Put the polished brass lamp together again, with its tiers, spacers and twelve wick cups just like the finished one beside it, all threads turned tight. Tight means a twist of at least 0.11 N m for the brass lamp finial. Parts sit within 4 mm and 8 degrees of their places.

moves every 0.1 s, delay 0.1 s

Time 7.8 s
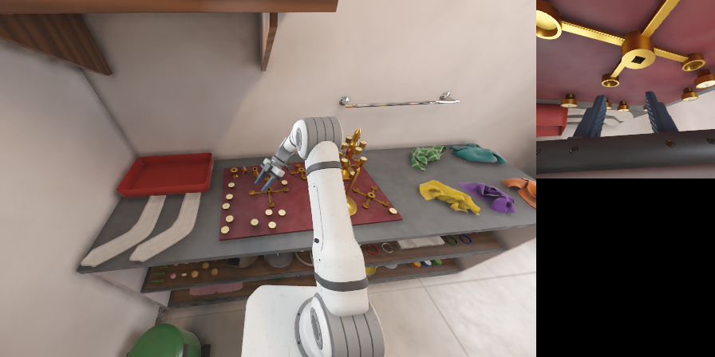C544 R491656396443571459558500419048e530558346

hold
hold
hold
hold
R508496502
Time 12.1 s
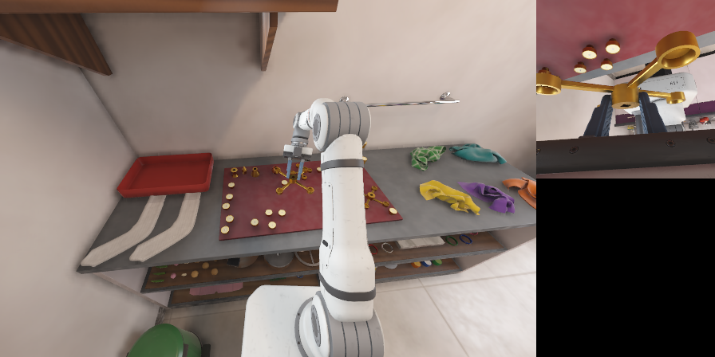C544 R528626380485571431598500478032e537545336

R538467492500480500500
R539468493500480500500
R541469496500480500500
R543470499499480500500
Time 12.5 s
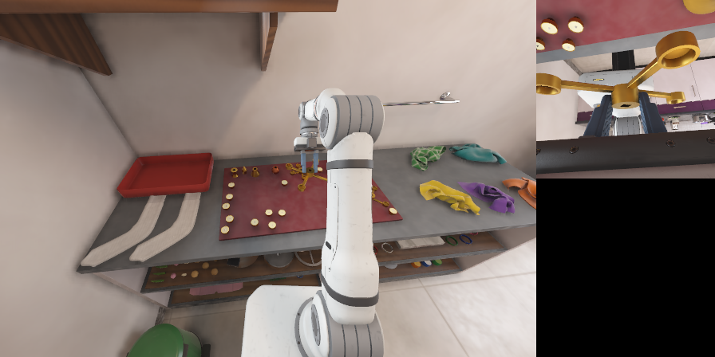C544 R545612376506571430600500508032e539539329

R545472503499480500500
R547477507500480500500
R549483513500480500500
R550491518500480499500
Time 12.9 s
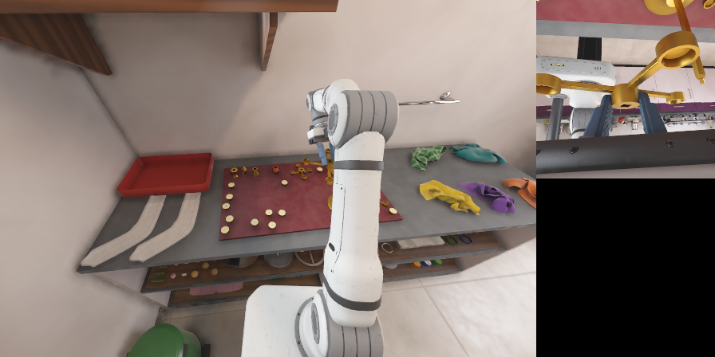C544 R562602378524571434594500535032e542537327

R544500520500481499500
R533507518500483499500
R519508512500488500500
R508505506
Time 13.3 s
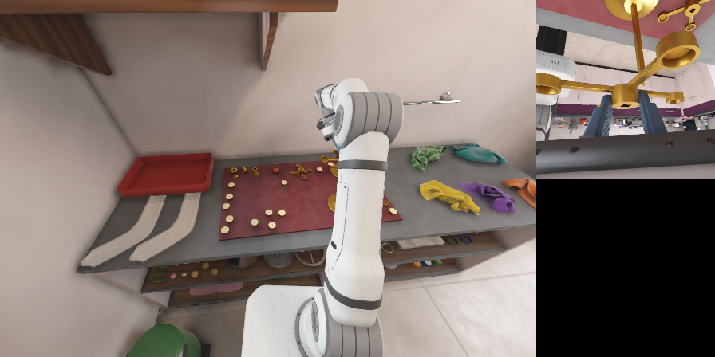C544 R577602384538571441584500554032e544538329

R502501502500498500500
hold
hold
R508501492
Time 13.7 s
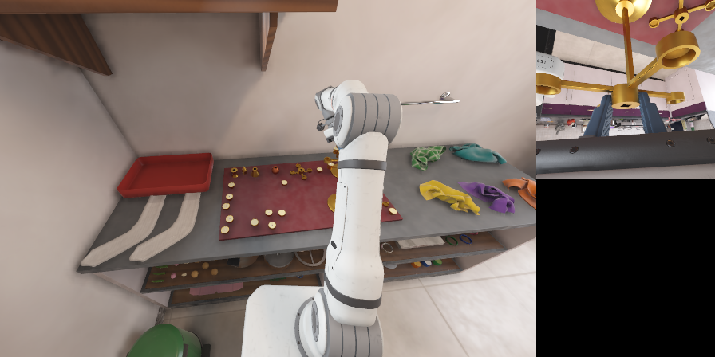C544 R579603386542571443581500559032e545539329

R517502484
R522501479500500499500
R520501481
R512505488
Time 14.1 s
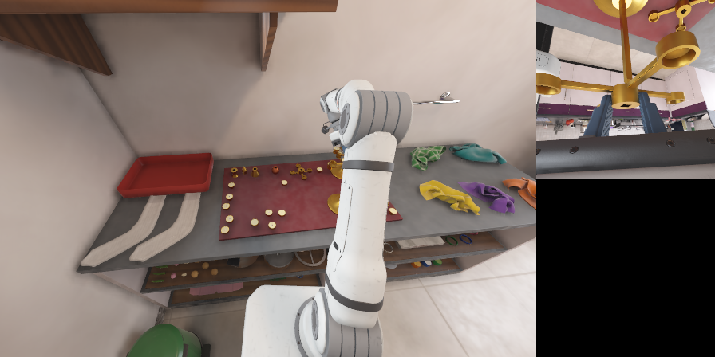C544 R584604381542571443581500559032e546536326

R506508494
R502512499
R500515500
R500522500
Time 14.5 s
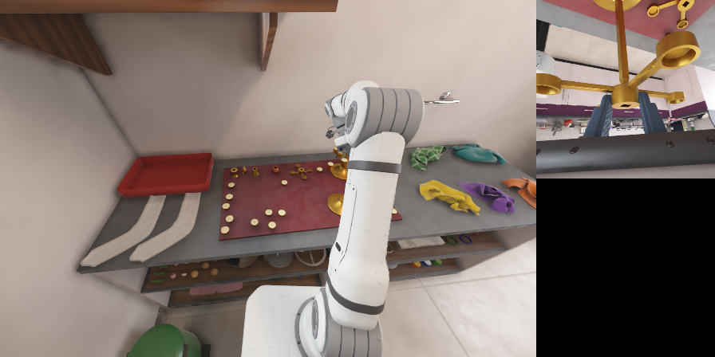C544 R588608377542571443581499559032e548535324

R499529500
R499538500
R499544500
R500549500
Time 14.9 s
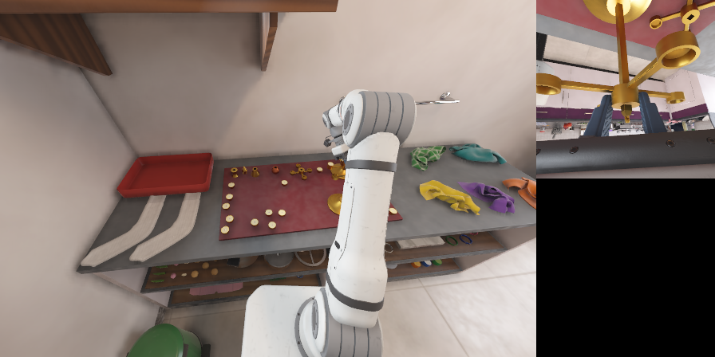C544 R588622377542570443581499559032e549540330

R500551500
R500550500
R499547499
R499541499
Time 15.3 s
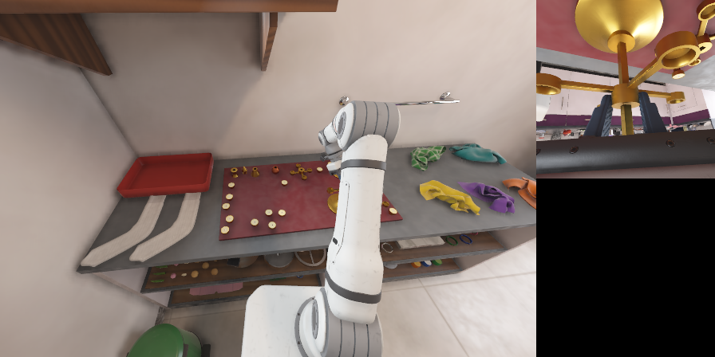C544 R588640377542570443581499559032e550546335

R500534500
R500521500
R500510500
hold
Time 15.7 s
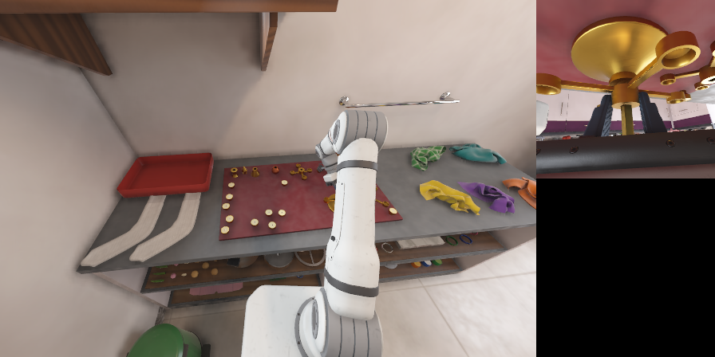C544 R588654377542570443581499559032e551552341

hold
R500501500500501500512
hold
hold
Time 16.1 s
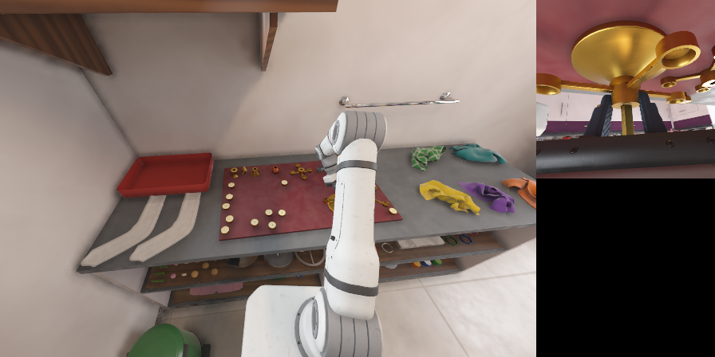C544 R588655377542570443581499559032e551553342

hold
R499498500
R495491506
R489483513500501500500
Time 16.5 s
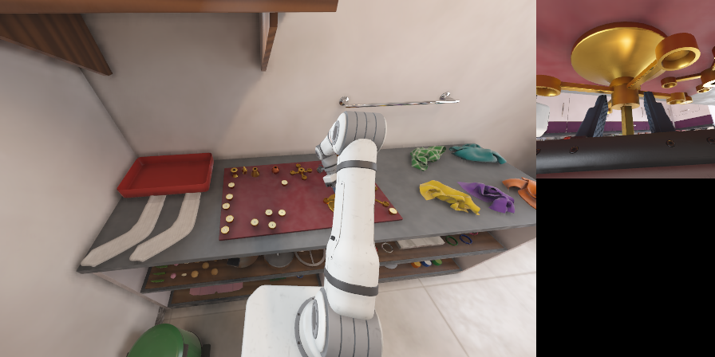C544 R588655378542570443581499558044e551553342

R478479519500508500500
R468480521499516500496
R461484521499520500500
R457488520499521499500
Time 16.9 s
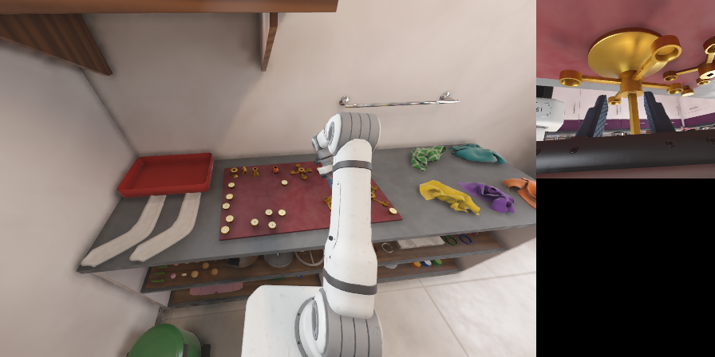C544 R580648384536570439587499550044e548555344

R455492519500521500500
R454496518499521500500
R453499517500521500500
R452501517500521500500
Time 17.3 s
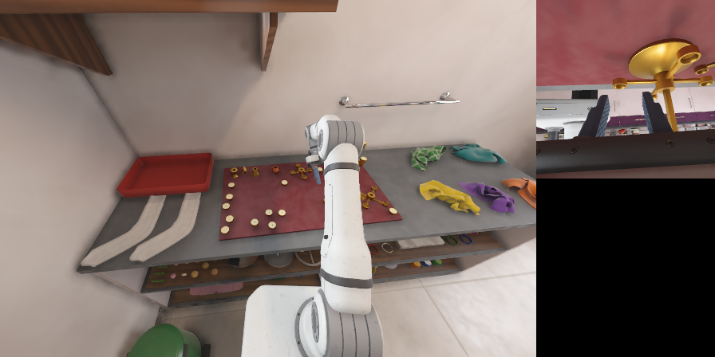C544 R562644392517570430597499523040e545563350

R451502516500521501500
R451504516500521501500
R451506516501522500500
R451507516501522500500
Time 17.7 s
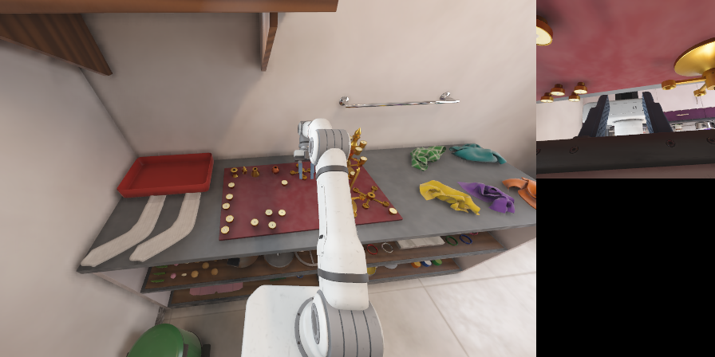C544 R543645399497570428600499495040e541571354

R452507517501521500500
R452507518501521501500
R452507519501521501500
R452507520501522500500
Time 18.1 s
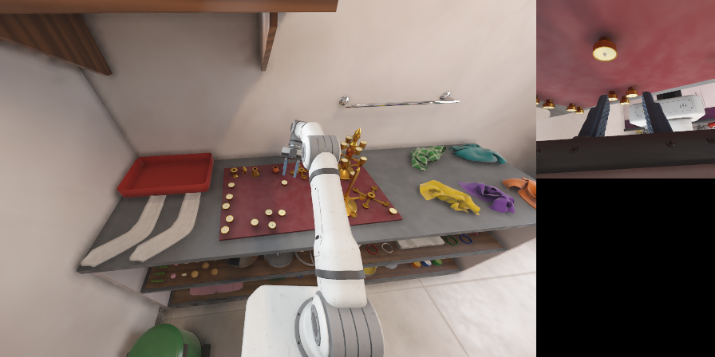C544 R521648407474570434593499463040e536578357

R453506521501522500500
R453505523501522500500
R455503525501522500500
R456503527500522500500
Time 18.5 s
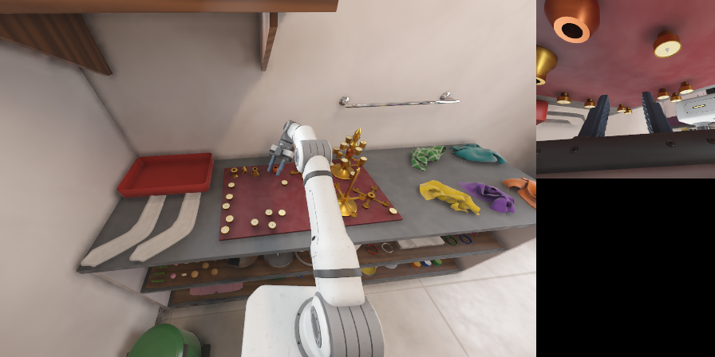C544 R505650414459571443580499441040e533582359

R458502527500521501500
R461503527500521501500
R468505524501519501500
R477507519501516500500
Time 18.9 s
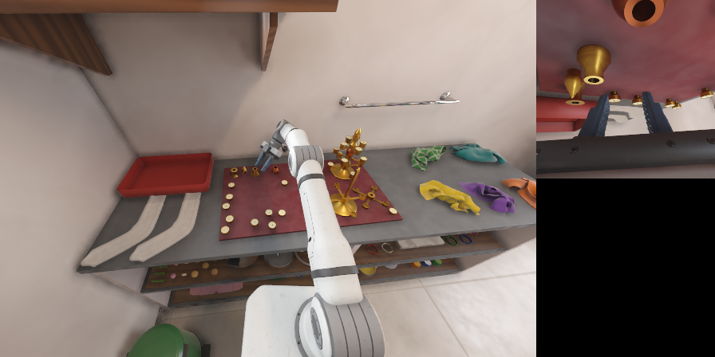C544 R486651426442571459558499418040e527589360

R488506511501510500500
hold
hold
R501500500500500500500
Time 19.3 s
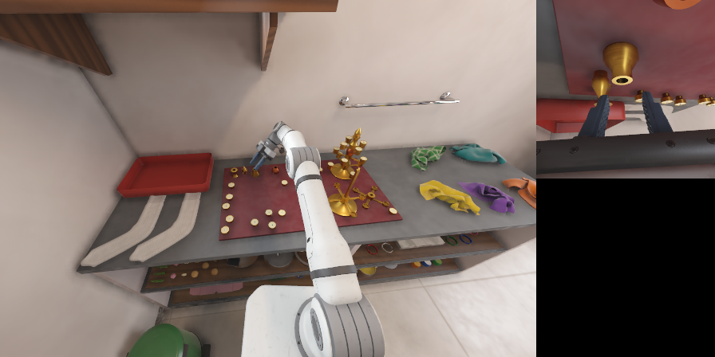C544 R481653430438571466548500412040e527589360

hold
hold
R502509502
R504517504
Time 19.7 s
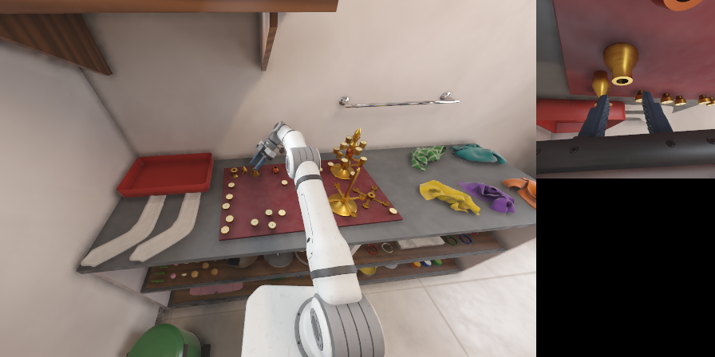C544 R482653430438571466548500412040e527589360

R504519504
R501512502
R500505500
hold
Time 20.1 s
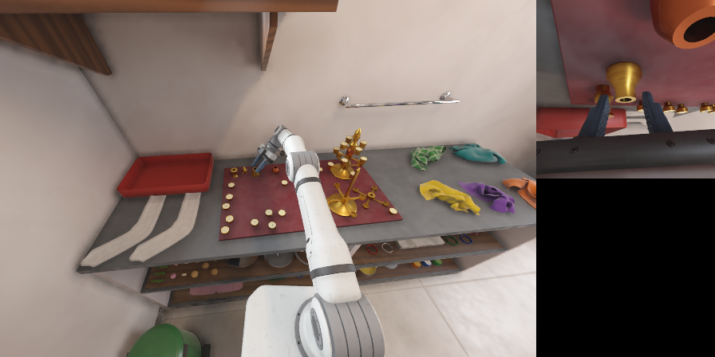C544 R483659431438571466548500412040e527595362

hold
R500499499500500500460
hold
hold
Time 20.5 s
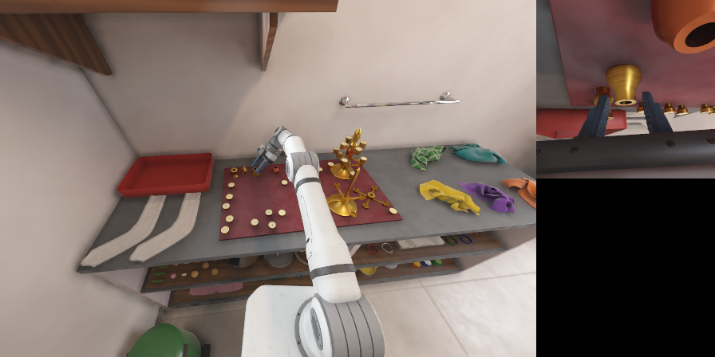C544 R483659431438571466548500412040e527595362

R500500500
hold
hold
R501494499500501500500
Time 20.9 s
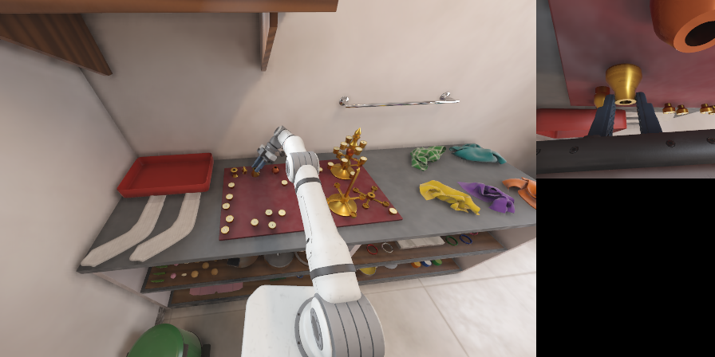C544 R483659431438571466548500412026e527595362

R504484498500502500500
R513472495500505500500
R527465489501509500500
R539463483500511500500
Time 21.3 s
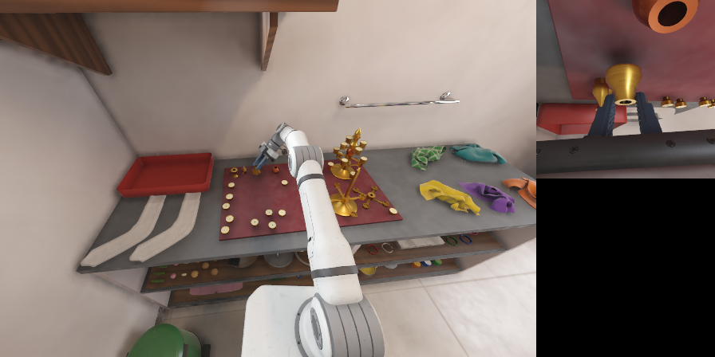C544 R486653430437571469544500410025e529588360

R545465478500512500500
R547470477500511500500
R549473477500511500500
R550474476500510500500
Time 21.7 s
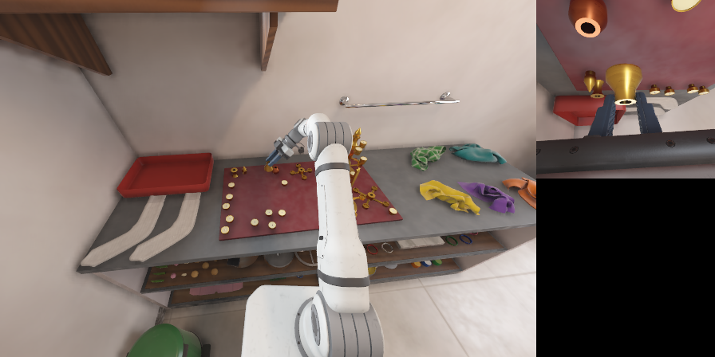C544 R503640422432571480528500404025e539563350

R550476476500510500500
R550477475499508500500
R550477475499507500500
R550477474500506500500
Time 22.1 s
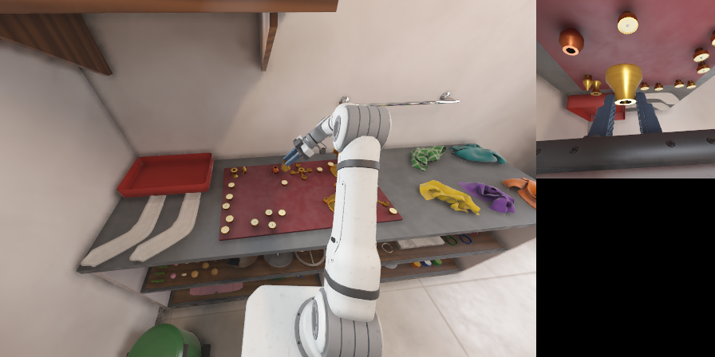C544 R526630410430571490514500401025e551546335

R550477473500506500500
R550476473500505500500
R549476473500504500500
R548474474500503500500
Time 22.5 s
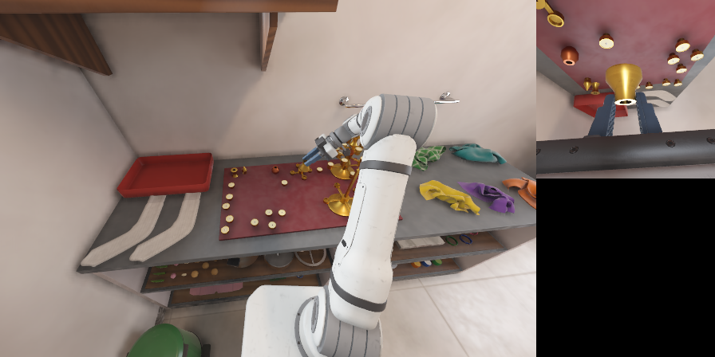C544 R543622401429571495507500400025e557539327

R548472474499503500500
R548469476499503500500
R546467477500504500500
R545466478500505500500
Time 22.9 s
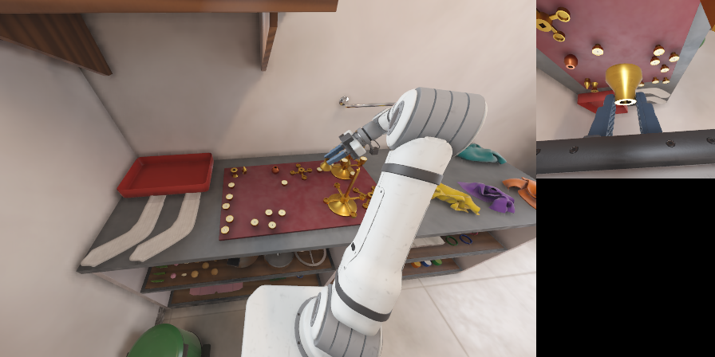C544 R564609390429571499501500400025e565532314

R543467479500506500500
R537473483500506500500
R528483488500505500500
R517492493500504500500
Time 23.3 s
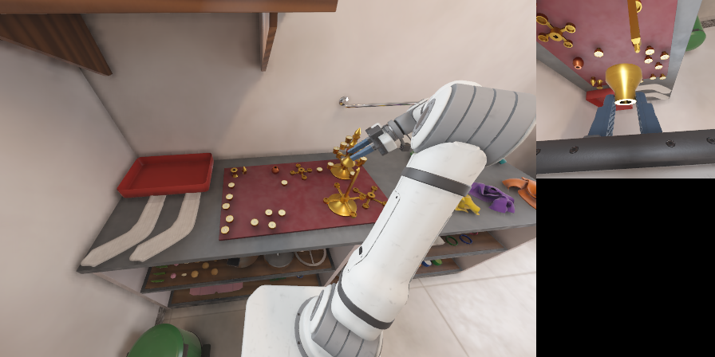C544 R578599383430571504494500400025e568530308

R507497497
hold
hold
hold
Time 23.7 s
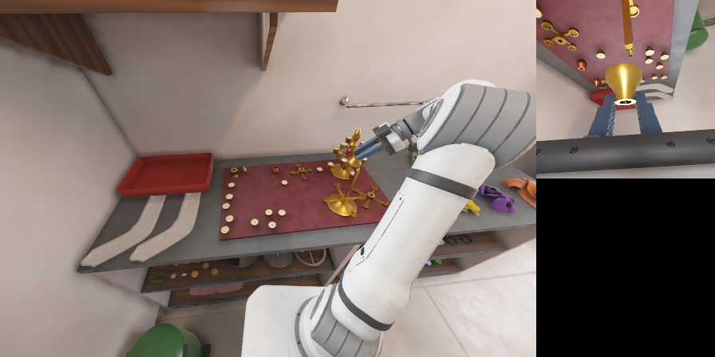C544 R581598382430571506491500400025e569529307

R505500497
R509501494
R512502492
R512503493
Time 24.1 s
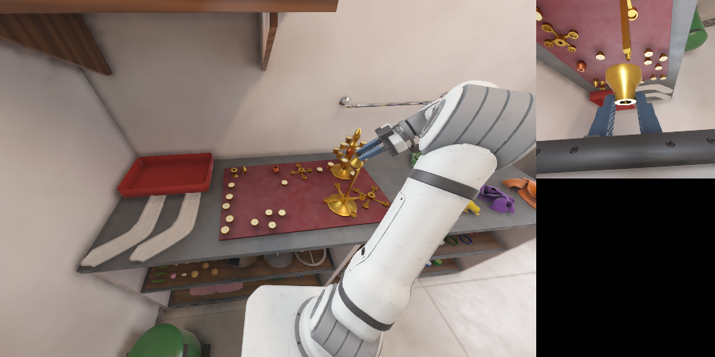C544 R583599380430571506491500400025e570530306

R508506495
R504509498
R501512499
R500515500
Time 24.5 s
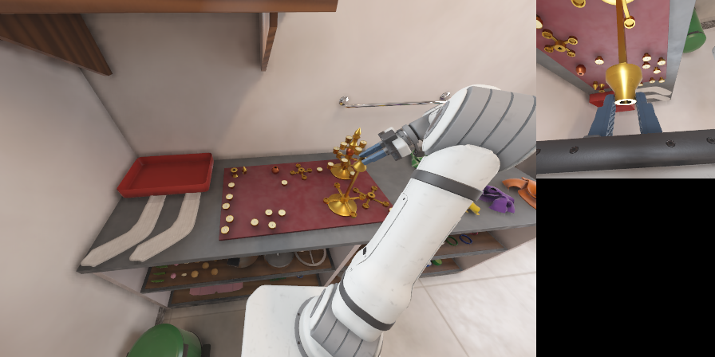C544 R586602379430571506491500400025e572530306

R500520499
R500527500
R500534500
R500539500
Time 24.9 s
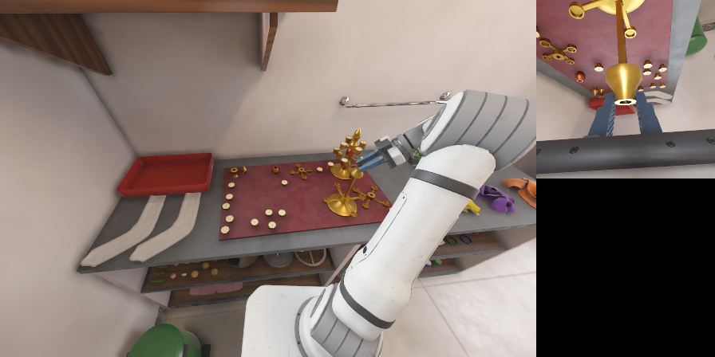C544 R586611379430571506491500400025e573532308

R500542499
R500543499
R500544500
R500542500
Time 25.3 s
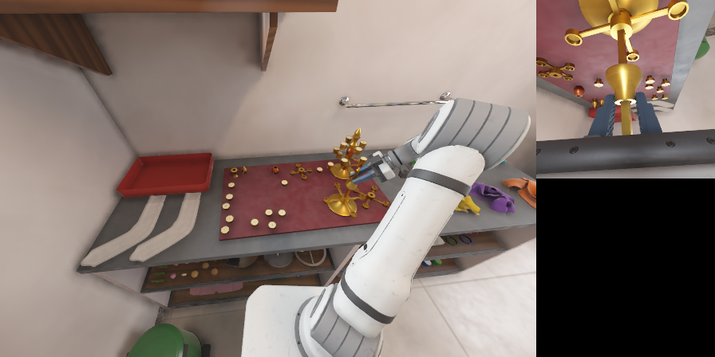C544 R586631379430571506491500400025e578538315

R500537500
R500530499
R500519499
R501509500
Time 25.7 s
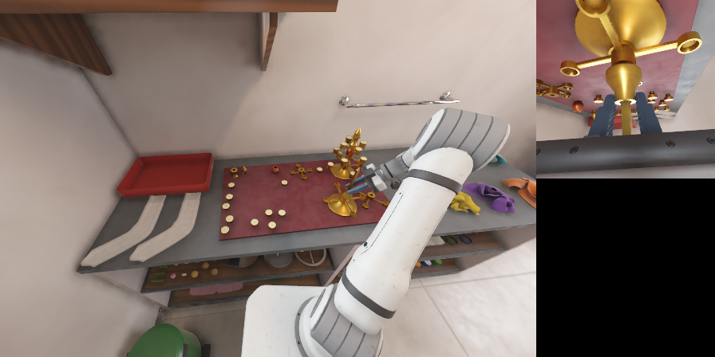C544 R586643379430571506492500400025e581542318

R501502500
hold
hold
R500501500500500500511
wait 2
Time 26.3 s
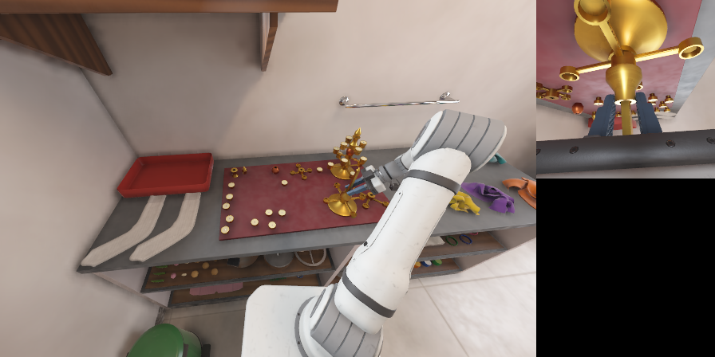C544 R586644379429570506491500400025e582544320

R500501499
hold
hold
R503496500
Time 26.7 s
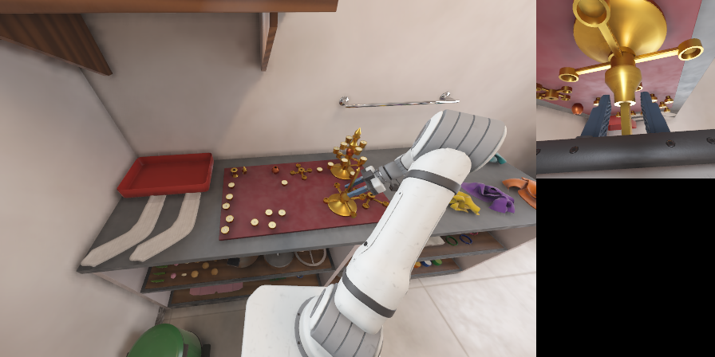C544 R586644379429570506491500400036e582544320

R509490500
R520486500
R530486502500500499500
R539492506500499499511
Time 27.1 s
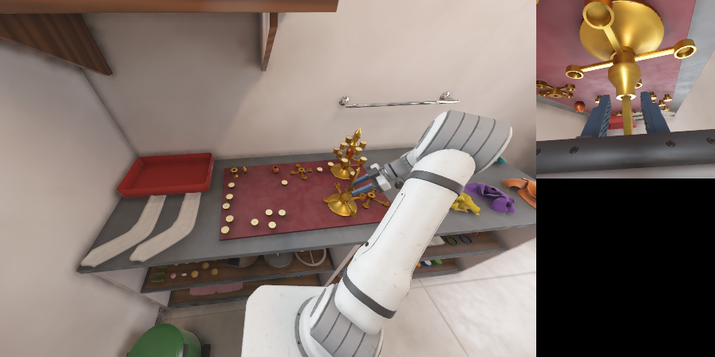C544 R593640379430571506491500400036e585544318

R544500511
R546512515500498500500
R544521517500498501500
R539528517500497501500
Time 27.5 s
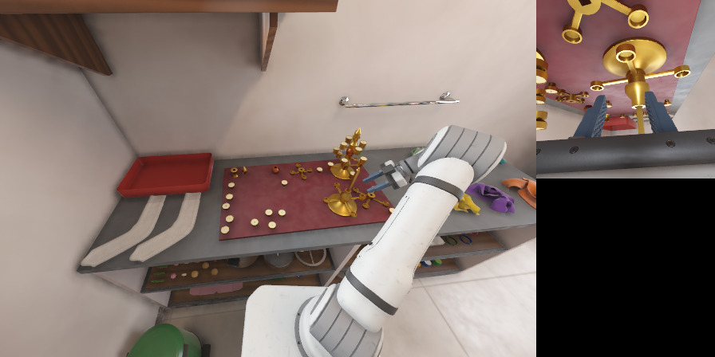C544 R611643384430571504494500400047e595557323

R534533516500497500500
R526532513500497500500
R517527509
R509518505
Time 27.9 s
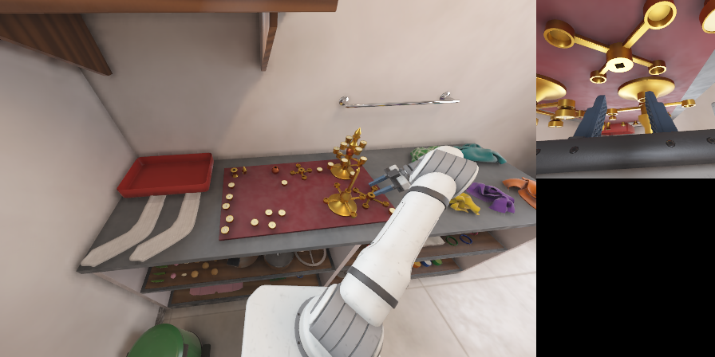C544 R621654389429570501498500400047e602571328

hold
R501502500
hold
hold
R500510499
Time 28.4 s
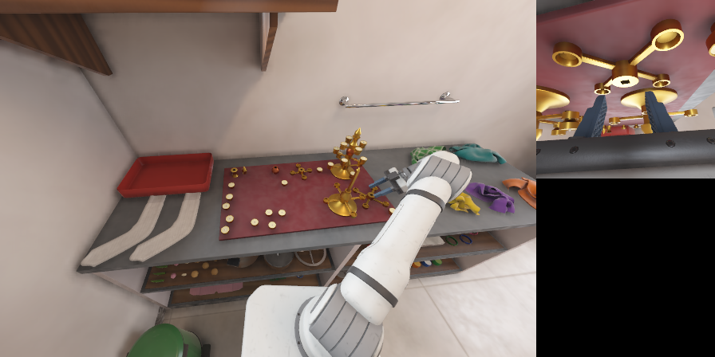C544 R623657390429571502498500400047e604577330

R500519499
R500521499
R501514500
R500506499
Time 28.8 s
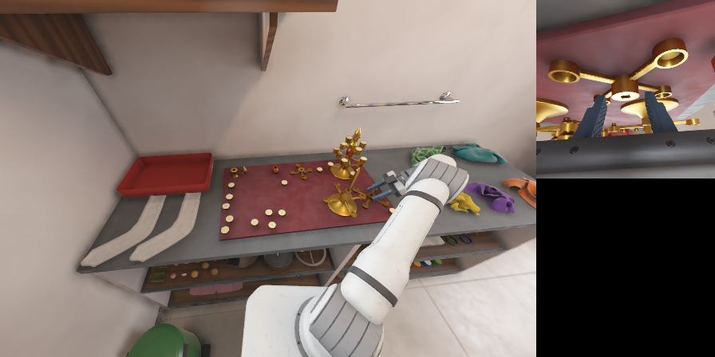C544 R623663389429570501498500400047e605580330

R500502499
hold
R500500500500500500460
R500500500500500500460
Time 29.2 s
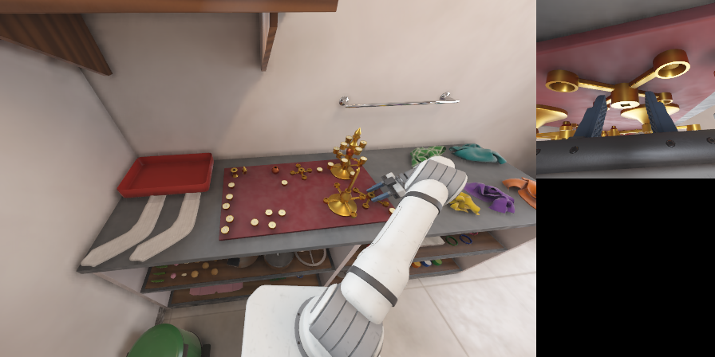C544 R623665389429571502498500400047e605581331

R500500500500500500460
R500499500500500500460
R500499500500500500465
hold
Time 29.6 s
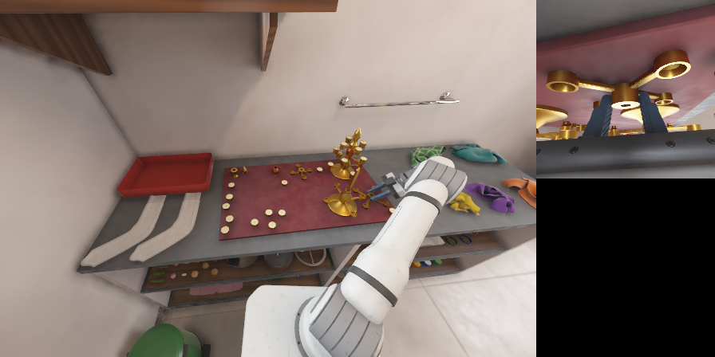C544 R623665389429571502498500400033e605581331

R500498499
R499490497
R498479493
R497465488
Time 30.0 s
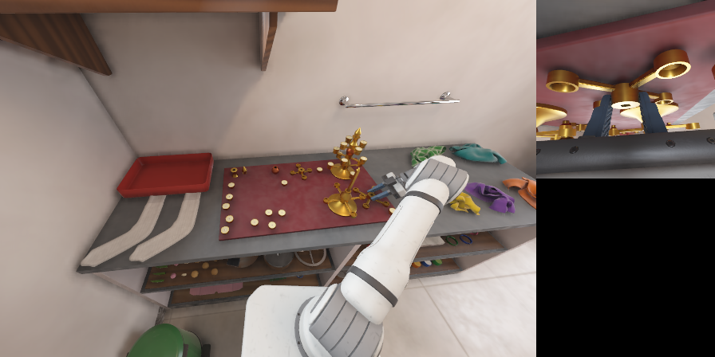C544 R623663388429571502498500400033e605580330

R496455483500499500500
R493450482500498500500
R488450483500498500500
R479454488
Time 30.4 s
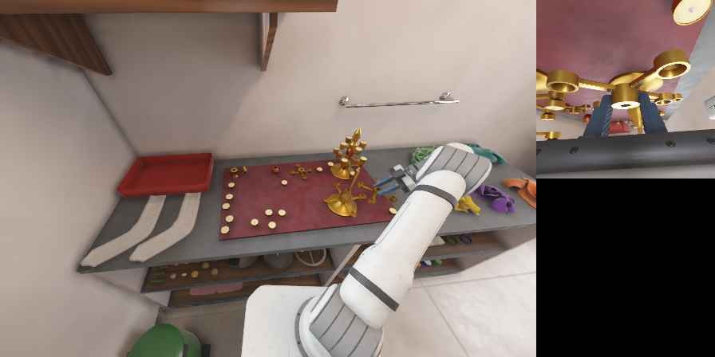C544 R620646382430571501499500400033e601566325

R471457494
R464459499500502500500
R463459502
R468456502500502501500
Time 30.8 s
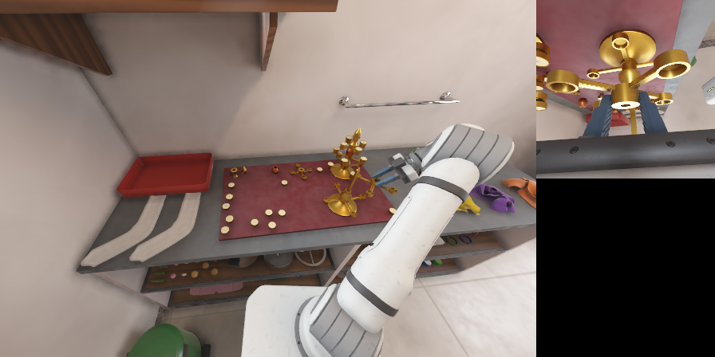C544 R607627380430571502497500400033e589547318

R475453502
R482452501500500501500
R486455500500499500500
R491466499
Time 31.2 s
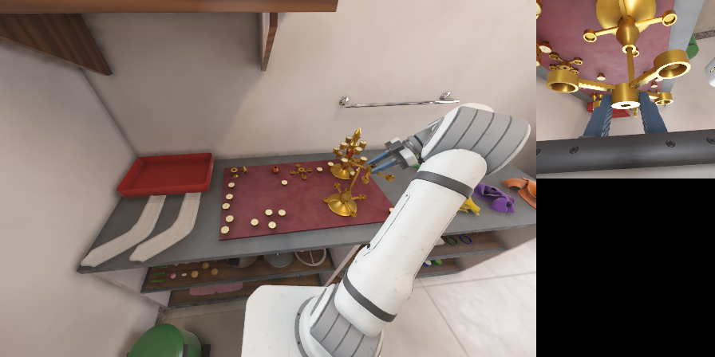C544 R599611381429571502497500400033e583540315

R495479499500499500500
R498491499500499501500
R499496500
hold
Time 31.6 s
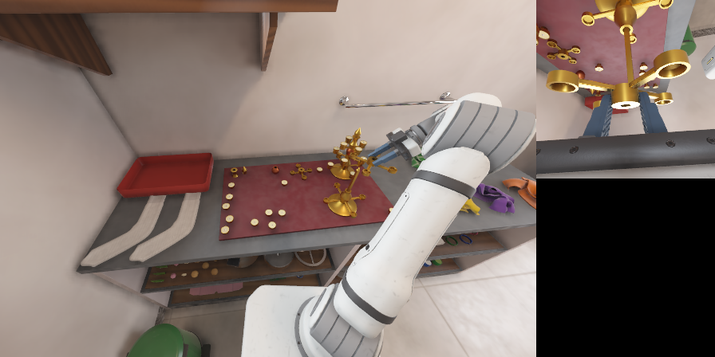C544 R597604381429571501499500400033e579537313

hold
hold
R490500497
R480502495
R473502493
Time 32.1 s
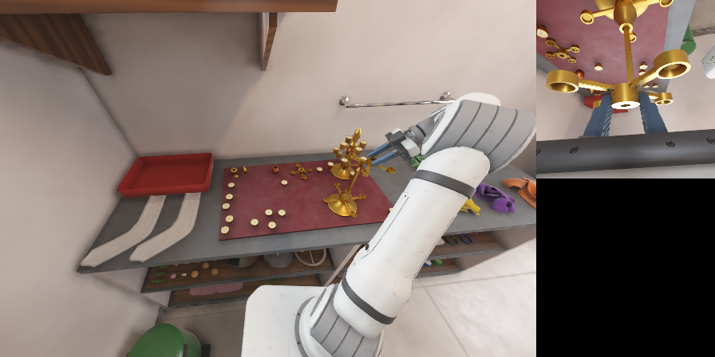C544 R594604380429571501499500400033e578537312

R475502494
R484504496
R492507498
R498511500
